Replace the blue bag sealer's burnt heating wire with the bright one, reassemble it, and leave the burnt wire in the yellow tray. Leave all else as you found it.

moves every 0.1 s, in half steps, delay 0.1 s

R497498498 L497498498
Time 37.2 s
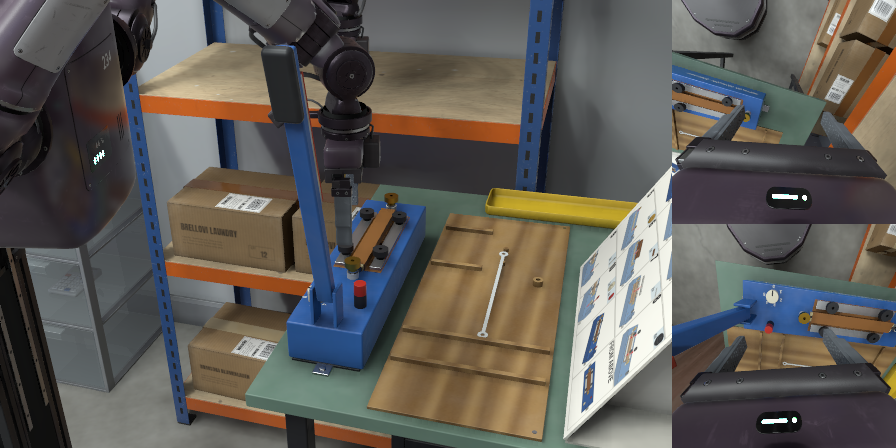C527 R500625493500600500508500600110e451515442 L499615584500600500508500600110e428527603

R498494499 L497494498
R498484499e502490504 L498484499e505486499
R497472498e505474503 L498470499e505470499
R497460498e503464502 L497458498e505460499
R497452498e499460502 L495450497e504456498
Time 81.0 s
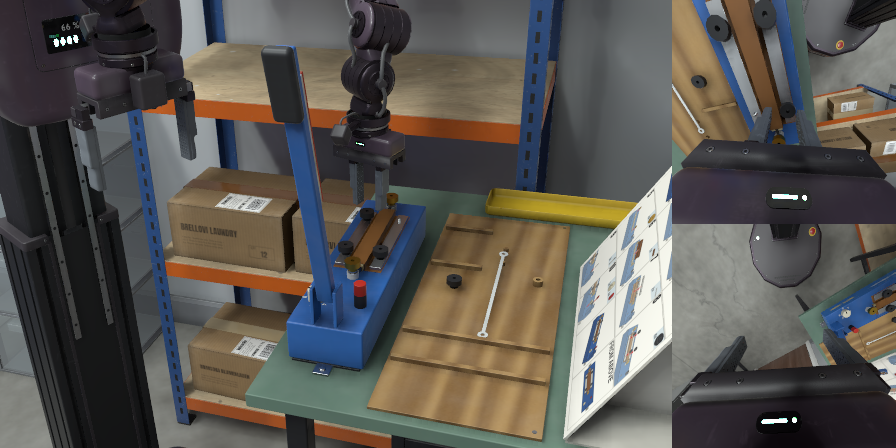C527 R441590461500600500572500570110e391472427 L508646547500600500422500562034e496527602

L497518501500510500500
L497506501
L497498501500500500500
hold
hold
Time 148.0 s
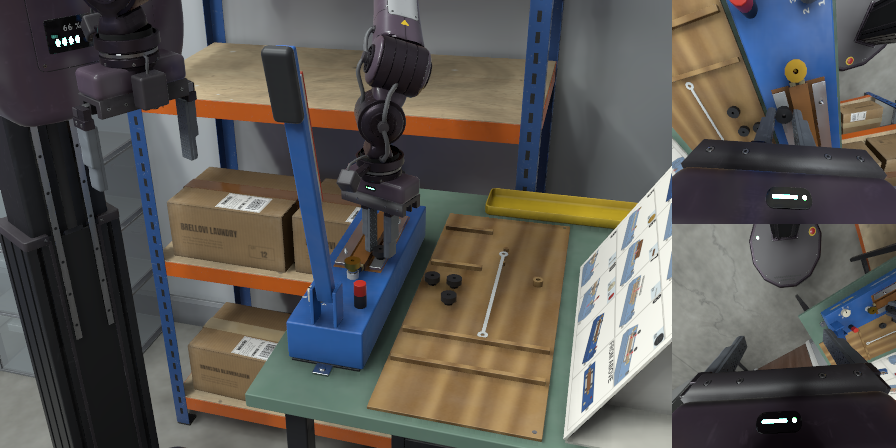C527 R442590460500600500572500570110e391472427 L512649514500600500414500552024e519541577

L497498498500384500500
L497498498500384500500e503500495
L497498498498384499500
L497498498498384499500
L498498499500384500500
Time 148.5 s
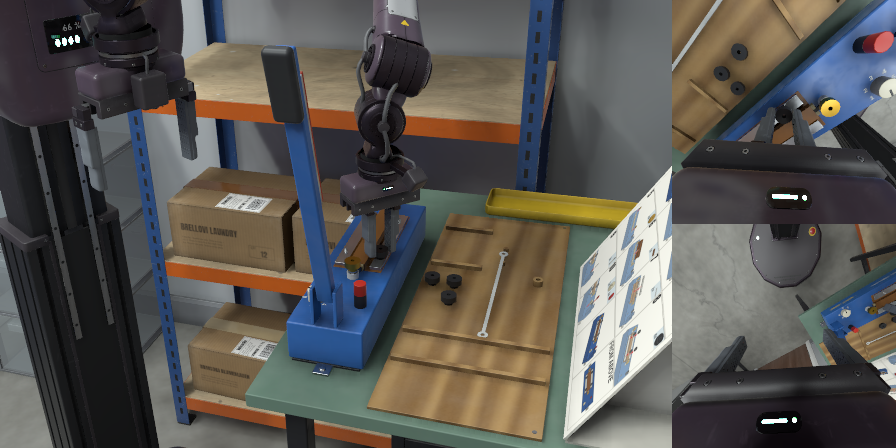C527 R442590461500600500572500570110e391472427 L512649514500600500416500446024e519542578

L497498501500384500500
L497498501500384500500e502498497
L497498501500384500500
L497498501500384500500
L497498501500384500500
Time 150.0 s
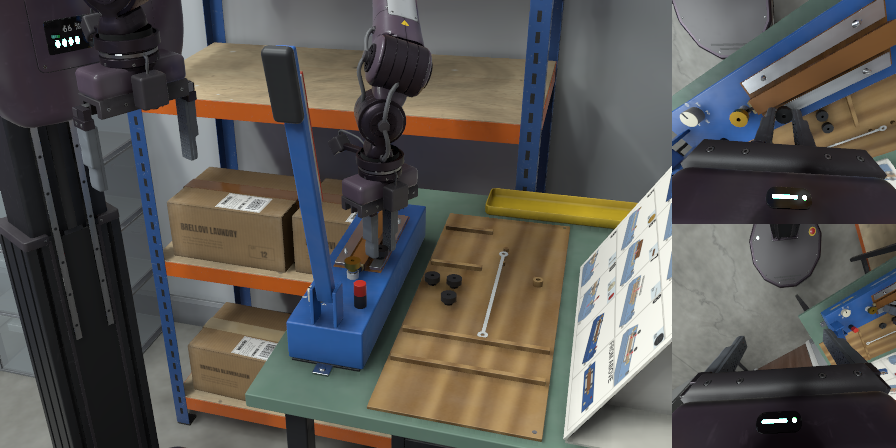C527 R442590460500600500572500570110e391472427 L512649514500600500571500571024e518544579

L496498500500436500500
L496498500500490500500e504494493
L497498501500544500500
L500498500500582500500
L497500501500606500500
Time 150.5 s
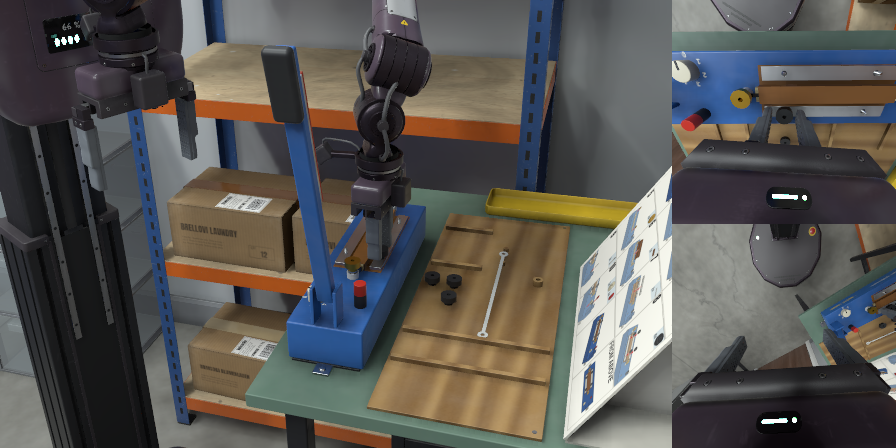C527 R442590460500600500572500570110e391472427 L512649514500600500545500589033e518543579

L498498499500614500500
L498498499500616500500
L497498501500618500500
L497498501500616500500
L497498501500616500500e505494491
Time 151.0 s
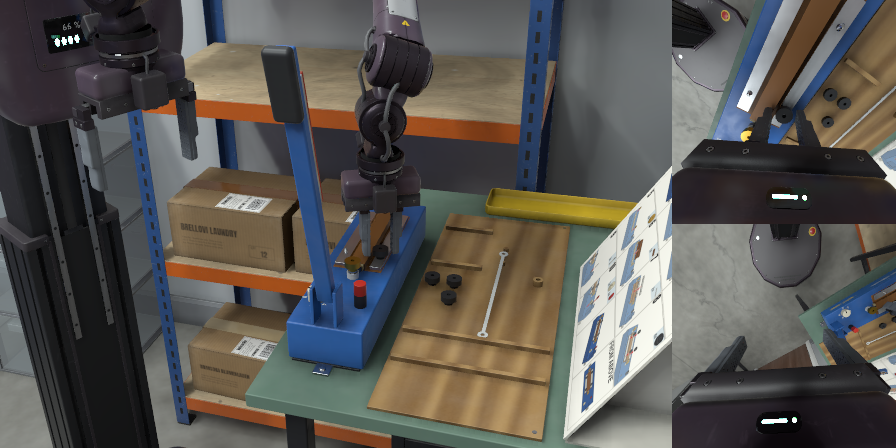C527 R442590460500600500572500570110e391472427 L512649514500600500600500502033e518543578

L497500501500616500500
L498498499498616499500
L497498501498616499500
L497498501501616498500
L497498501501616498500
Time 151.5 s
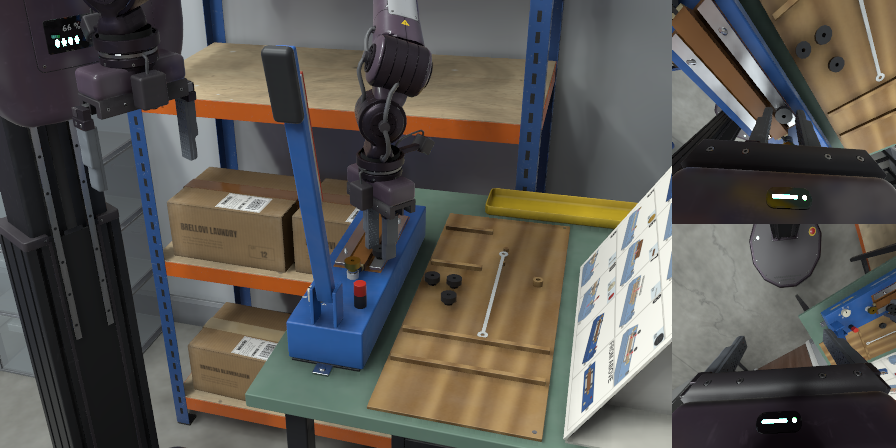C527 R442590460500600500572500570110e391472427 L512649514500600500545500411033e518542578

L498498499500616500500
L498498499500616500500
L497498501500616500500e504494498
L497498501500616500500
L498498499500616500500
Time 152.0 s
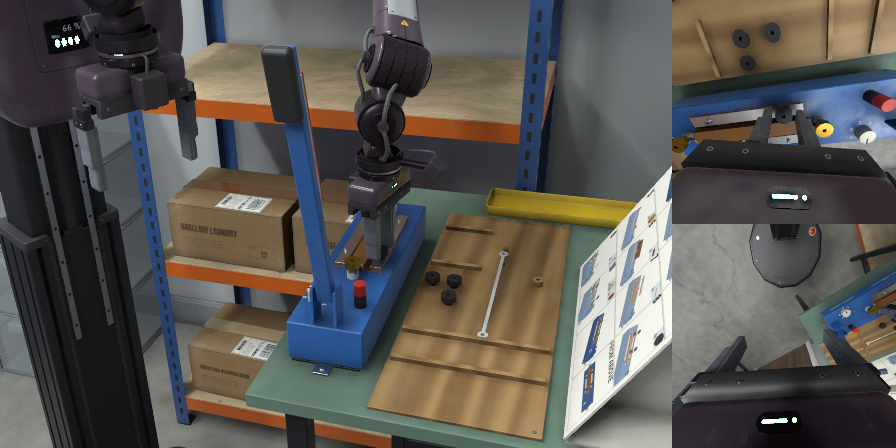C527 R442590460500600500572500570110e391472427 L512649514500600500439500421033e519542578

L496500500500616500500
L497498501500616500500
L497498501499616502500e503492499
L497498501499616502500
L498498499498616499480
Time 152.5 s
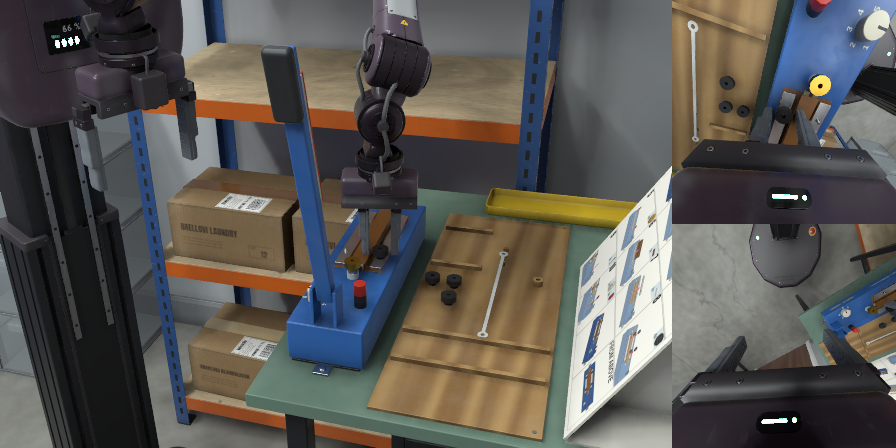C527 R442590460500600500572500570110e391472427 L512649514500600500402500521033e519541577

L497500501500616500500
L497498501500608500500
L497498501500564500500
L497498501500522500500
hold
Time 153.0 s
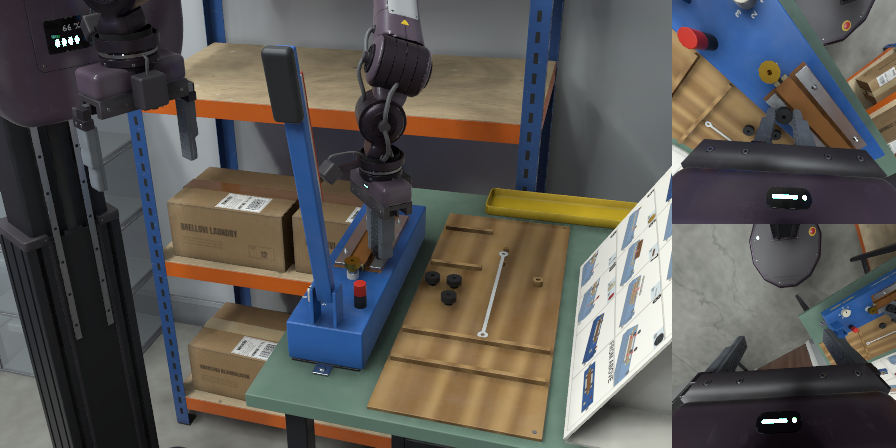C527 R442590460500600500572500570110e391472427 L512649514499600500460500592024e519541577

hold
hold
hold
L497498501501450498500
L497498501501400498500e504498498
L497498501500384500500
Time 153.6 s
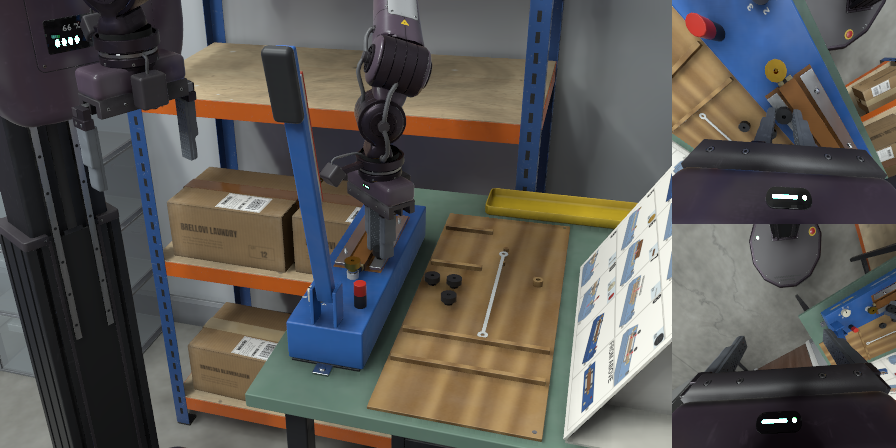C527 R442590460500600500572500570110e391472427 L512649514500600500438500579024e519541577

L497498501500384500500
L497498501500384500500
L497498501500384500500
L497498501500384500500
L497498501500384500500e502498492
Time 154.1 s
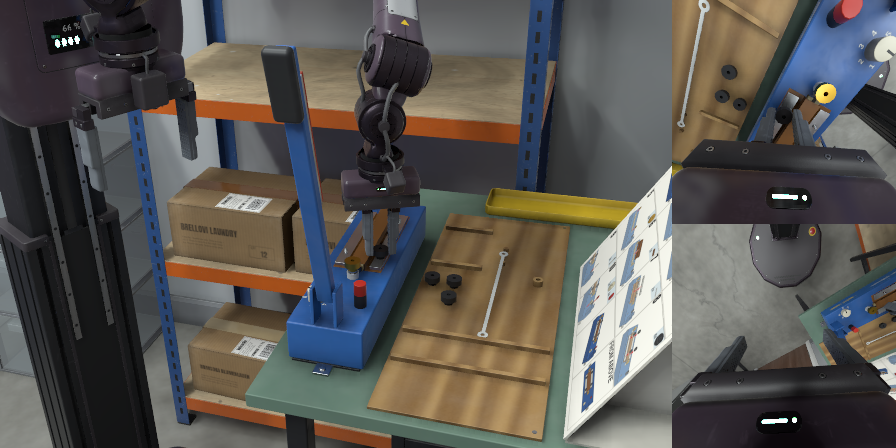C527 R442590460500600500572500570110e391472427 L512649514500600500402500478024e519542578

L497498501500384500500
L497498501500384500500
L497498501500384500500
L496498500500384500500
L496498500500384500500
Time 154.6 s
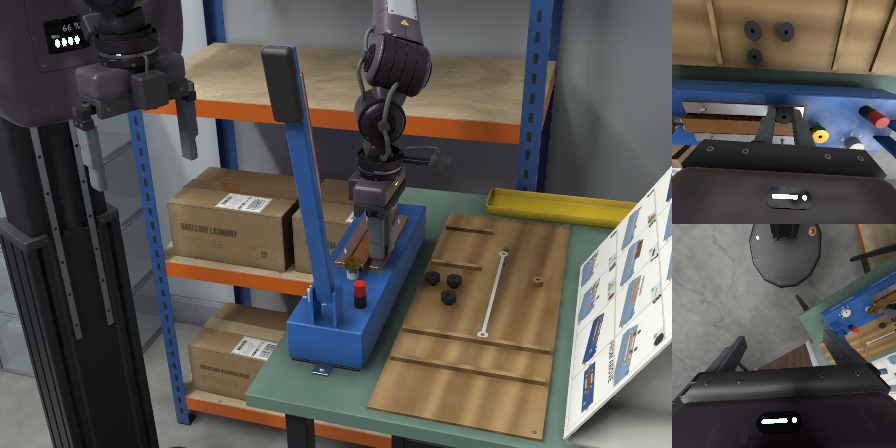C527 R442590460500600500572500570110e391472427 L512649514500600500477500403024e518542578

L496498500500384500500
L496498500500384500500
L496498500500382500500e503498495
L496498500500384500500
L496498500500384500500
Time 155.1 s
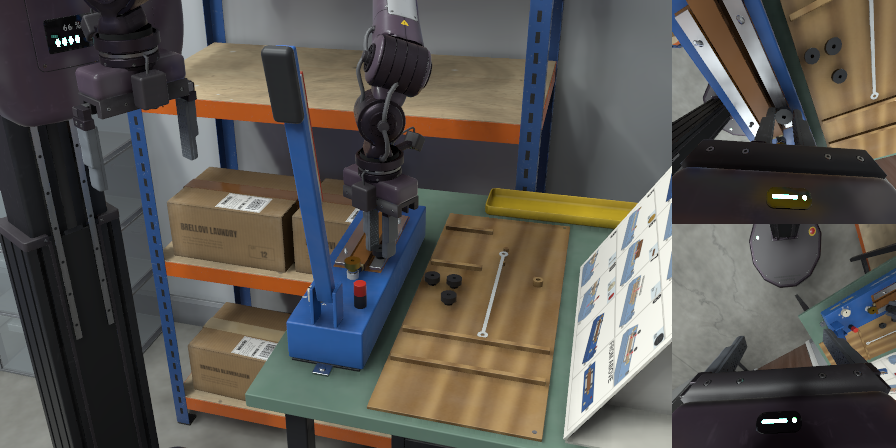C527 R442590460500600500572500570110e391472427 L512649514500600500578500437024e518543578

L496498500500384500500
L496498500500384500500
L496498500500382500500
L497498498500384500500
L498498499500384500500e504496498
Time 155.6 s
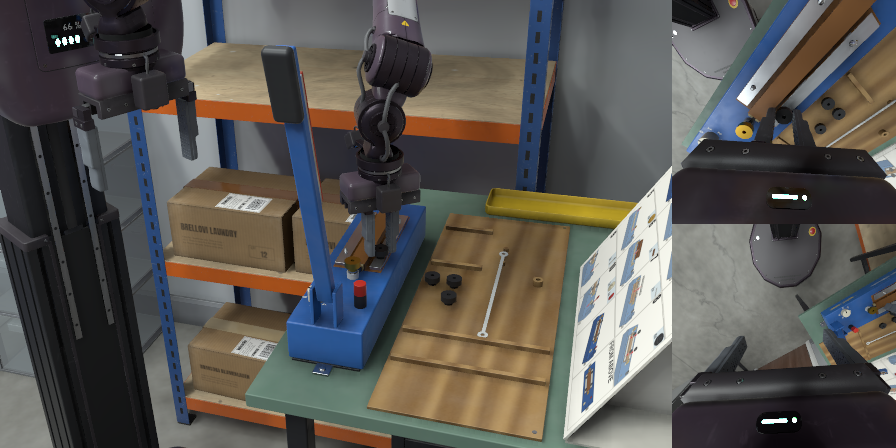C527 R442590460500600500572500570110e391472427 L512649514500600500590500543024e518544578

L498498499500388500510
L498498499500406500500
L498498499498436499500
L497498501498490499500
L497498501500542500500
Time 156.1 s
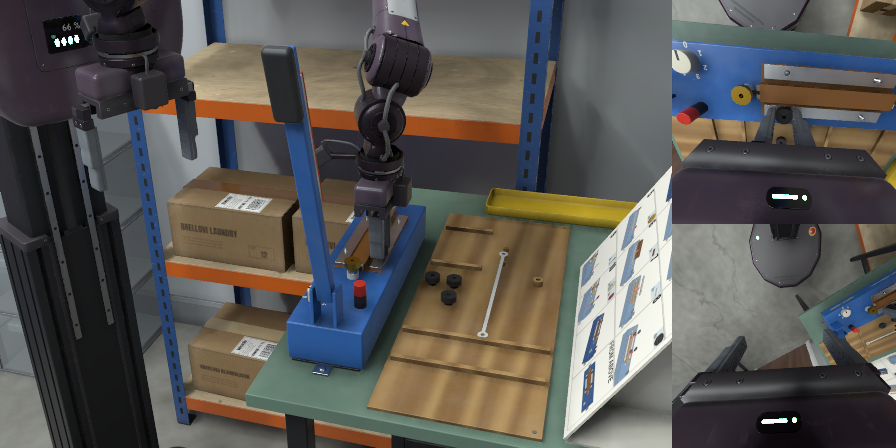C527 R442590460500600500572500570110e391472427 L512649514500600500531500595024e518543579

L498498499500582500500
L498498499500606500500
L497498501500616500500
L497498501500616500500
L497498501500616500500e505494496
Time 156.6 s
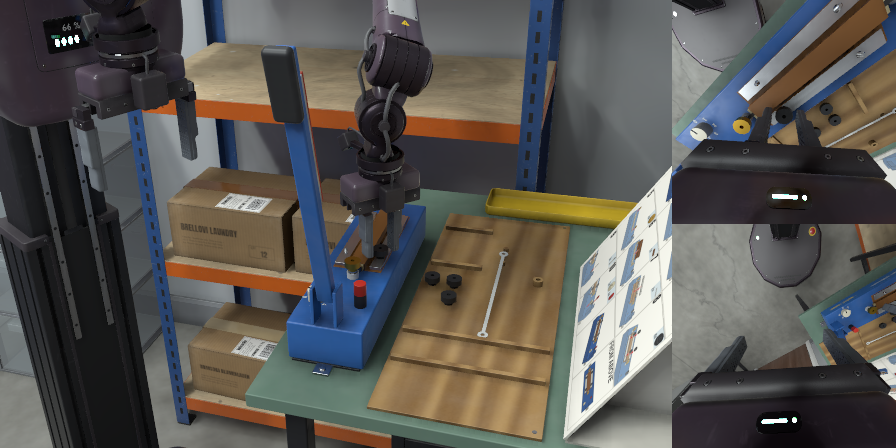C527 R442590460500600500572500570110e391472427 L512649514500600500594500535034e518544579

L497498501500616500500
L497498498500616500500
L496500500500616500500
L497498501500616500500
L499498502500616500500
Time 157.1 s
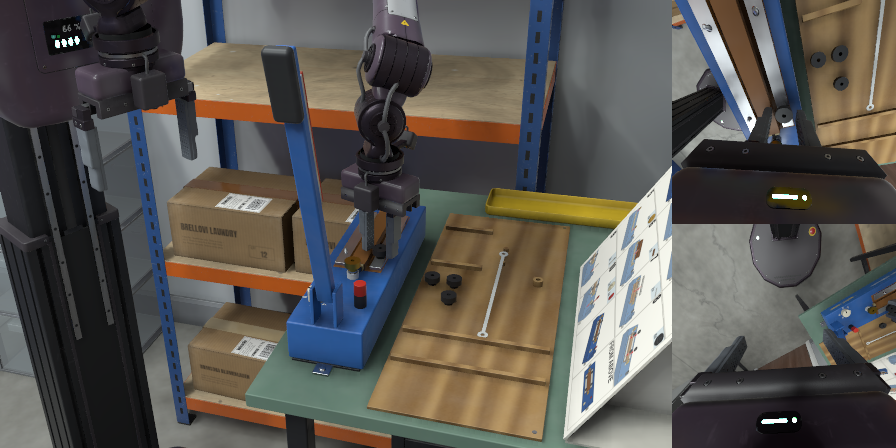C527 R442590460500600500572500570110e390472427 L512649514500600500572500431034e518543578

L497498501498616499500e501494498
L497498501498616499500
L498498499500616500500
L497498501500616500500
L497498501500616500500
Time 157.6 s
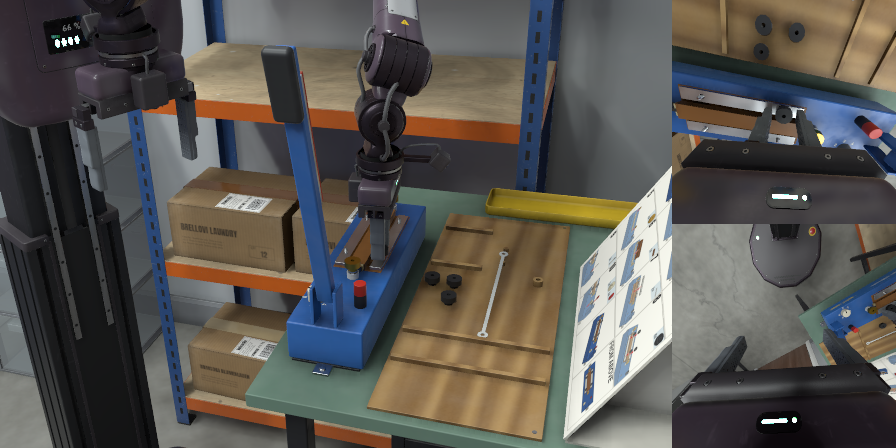C527 R442590460500600500572500570110e391472427 L512649514500600500469500405034e519542578

L497498501498616499500
L498498499498616499500e501496494
L497498501500616500500
L498498499500616500500
L497500501500616500500
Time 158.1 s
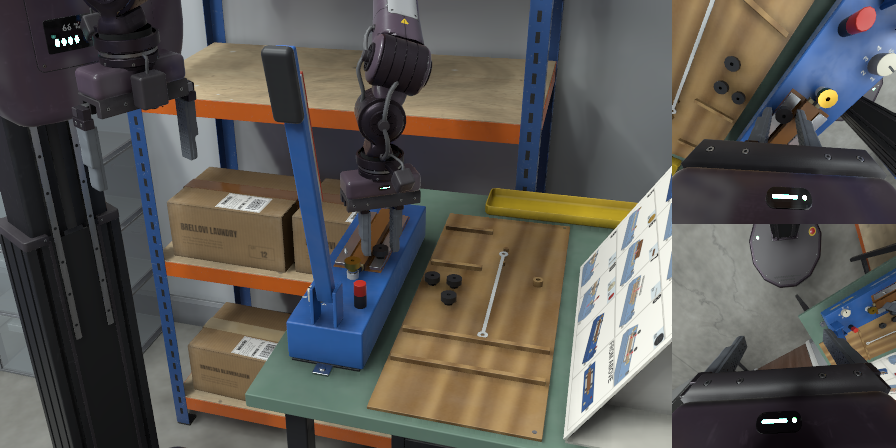C527 R442590460500600500572500570110e391472427 L512649514500600500401500487034e519542578

L497500501500616500500
L498498499498616499479e502494492
L498498499498616499500
L497498501500608500500
L496498502500566500500
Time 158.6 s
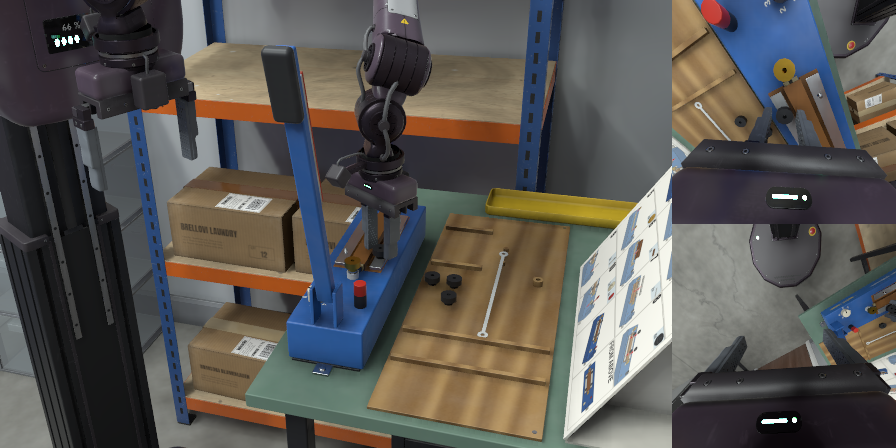C527 R442590460500600500572500570110e391472427 L512649514500600500444500583034e519541577

L497498501500522500500
hold
hold
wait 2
L497498501501450498500
L497498501500400500500
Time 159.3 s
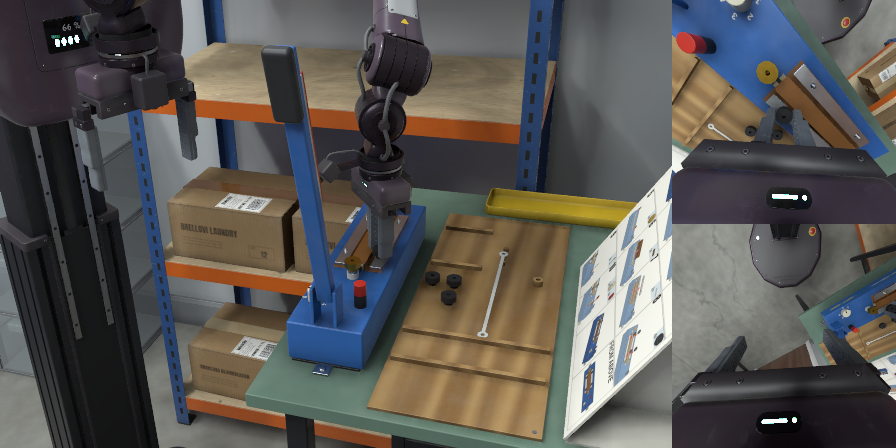C527 R442590460500600500572500570110e391472427 L512649514500600500461500592024e519541578

L497498501500386500500
L497498501500384500500
L497498501500382500500e503498495
L497498501500384500500
L497498501500384500500
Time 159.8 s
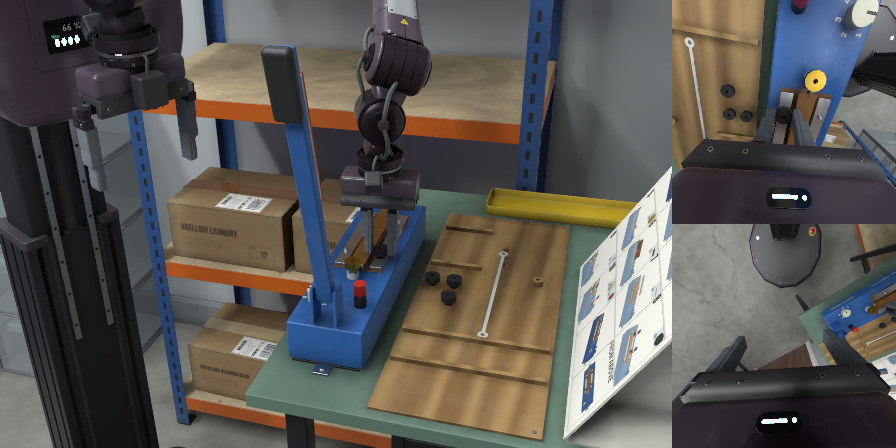C527 R442590460500600500572500570110e391472427 L512649514500600499401500512024e519541578

L497498501500384500500
L497498501500384500500
L497498501500384500500
L497498501500384500500
L497498501500384500500e503498495
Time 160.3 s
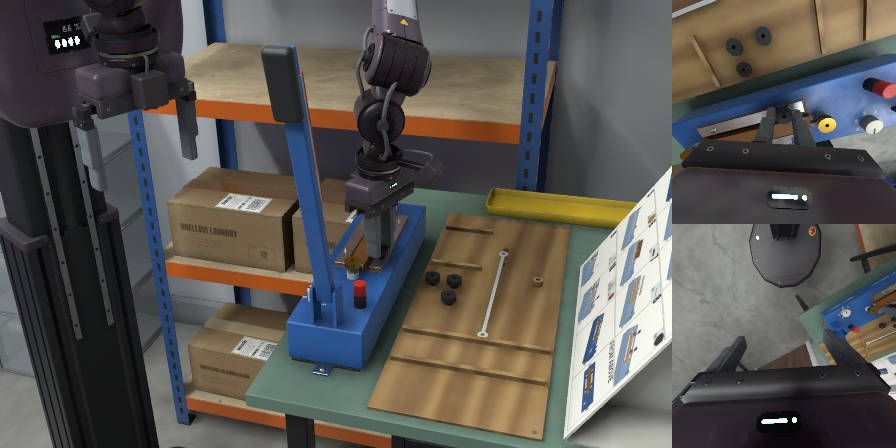C527 R442590460500600500572500570110e390472427 L512649514501600500446500416024e518542578

L496498500500384500500
L496498500500384500500
L496498500500384500500
L496498500500384500500
L496498500500384500500
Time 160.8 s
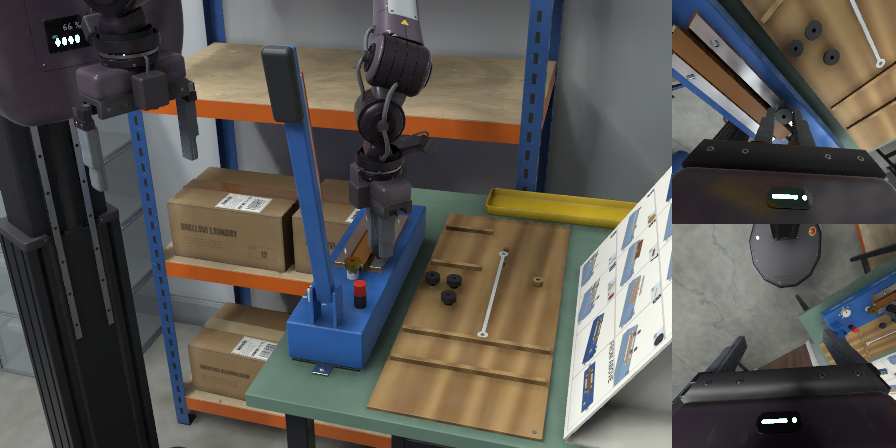C527 R442590461500600500572500570110e391472427 L512649514500600501552500415024e518543578

L496498500500384500500
L497498501500384500500e503496499
L497498501498384499500
L497498501500382500500
L498498499500384500500
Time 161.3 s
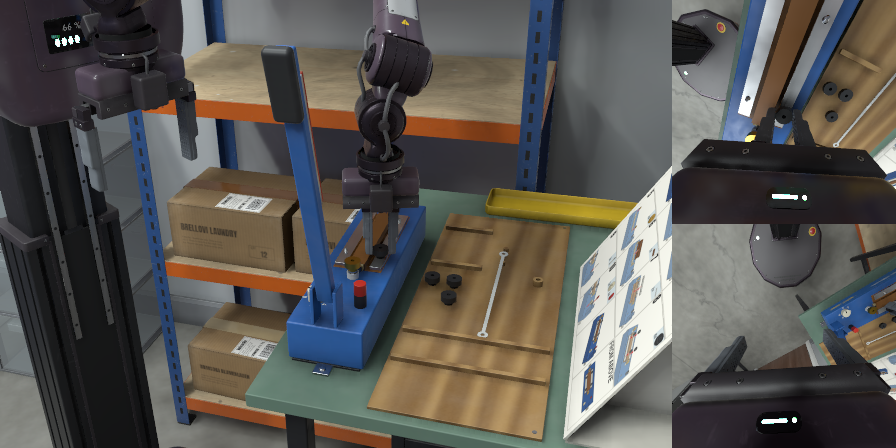C527 R442590460500600500572500570110e391472427 L512649514500600500599500510024e518543578

L498498499500384500500
L498498499500388500510
L498498499500406500500
L497498501500434500500
L497498501500490500500
